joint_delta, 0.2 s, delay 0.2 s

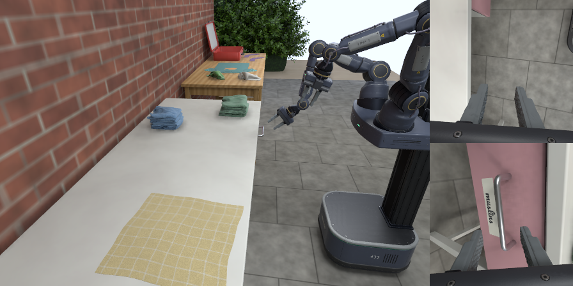R joints -1 69 -12 102 5 -42 -102, 596 -191 750, 77 0 -64, 64 -2 77, 49. L joints 17 11 22 107 -27 48 -75, 470 235 1049, 31 -8 -95, -95 2 -31, 35. Torso joints 529. Base. Camera 654 1457 1457, 17 -87 -46, -98 -17 -3

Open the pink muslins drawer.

R507539498433499527503479
